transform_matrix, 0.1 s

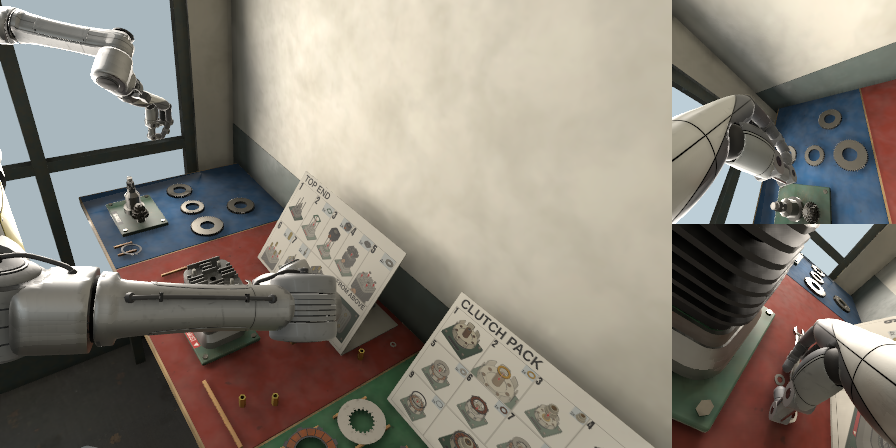R 587 -5 853, 0 3 -100, 3 100 3, 12, tips 16 31 122, 18 71 124, 7 47 80, -11 43 72. L 503 439 1169, 0 0 -100, -87 -50 0, 0, tips 19 -44 122, 19 -57 124, 7 -47 74, -11 -45 65. Base. Camera 155 -748 1757, 53 62 -58, 80 -59 11
right matrix: -0.999 0.033 -0.001 0.587 0.033 0.999 0.029 -0.005 0.002 0.029 -1.000 0.853; gripper: 0.012; thumb: 0.016 0.031 0.122; index: 0.018 0.071 0.124; middle: 0.007 0.047 0.080; ring: -0.011 0.043 0.072
left matrix: 0.501 -0.865 0.003 0.503 -0.865 -0.501 -0.002 0.439 0.003 -0.001 -1.000 1.169; gripper: 0.000; thumb: 0.019 -0.044 0.122; index: 0.019 -0.057 0.124; middle: 0.007 -0.047 0.074; ring: -0.011 -0.045 0.065
base: 0.000 0.000 0.000

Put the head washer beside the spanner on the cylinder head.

right matrix: -0.999 0.032 -0.001 0.587 0.032 0.999 0.028 -0.005 0.002 0.028 -1.000 0.851; gripper: 0.005; thumb: 0.017 0.036 0.122; index: 0.019 0.066 0.124; middle: 0.007 0.047 0.081
left matrix: 0.501 -0.865 0.003 0.504 -0.865 -0.501 -0.002 0.439 0.003 -0.001 -1.000 1.169; thumb: 0.020 -0.046 0.121; index: 0.020 -0.055 0.123; ring: -0.010 -0.045 0.066
